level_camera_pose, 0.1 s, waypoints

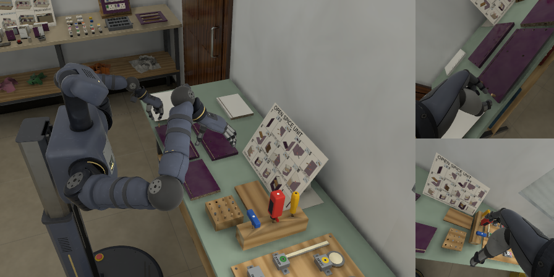R 30 819 1005, 0 100 0, 99 0 15, 96, tips 15 -12 123, 21 106 124, 4 106 125, -13 107 122, -28 104 102. L -261 1153 1604, 0 100 0, -100 0 -2, 9, tips 15 -30 124, 15 -63 125, 6 -44 75, -10 -40 66, -21 -39 59. Base. Camera 2086, 0 63 78, 100 -1 0
R508705501500600500599500515096t500500500i500500500m500500500r500500500l500500500 L435788651500600500400500498009t500500500i500500500m500500500r500500500l500500500 B500500500

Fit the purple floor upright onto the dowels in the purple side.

Li499500500r500500499l500500499 B491500526
